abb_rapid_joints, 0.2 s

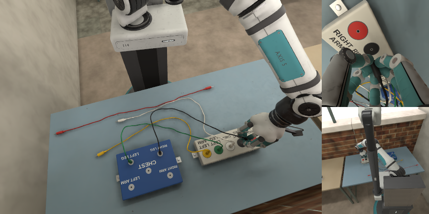R joints -42 56 68 -17 62 123, 588 381 911, 10 -26 -96, 29 -91 28, 13, tips 0 -18 144, 11 -3 145, 8 9 143, -9 10 143, -11 -3 145. Torso joints 719. Base. Camera 731 74 1522, -46 0 -89, 9 99 -5
MoveAbsJ [-41.6,56.4,68.1,-17.3,62.4,122.6], vmax, fine, tool0;
g_MoveTo 13.0;
Set_thumb [0.0,-18.3,144.0];
Set_index [10.7,-2.8,144.5];
Set_middle [7.5,9.0,143.3];
Set_ring [-8.7,10.3,142.7];
Set_little [-10.9,-3.1,144.8];
Set_torso [718.7];
Set_base [0.0,0.0,0.0];

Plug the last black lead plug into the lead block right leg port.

MoveAbsJ [-41.7,58.9,65.0,-17.7,64.6,122.3], vmax, fine, tool0;
g_MoveTo 0.0;
Set_thumb [0.0,0.3,131.8];
Set_index [-20.3,3.3,119.5];
Set_middle [-9.0,-12.2,122.8];
Set_ring [6.2,-4.7,128.7];
Set_little [21.2,1.0,119.8];
Set_base [0.1,0.1,0.0];
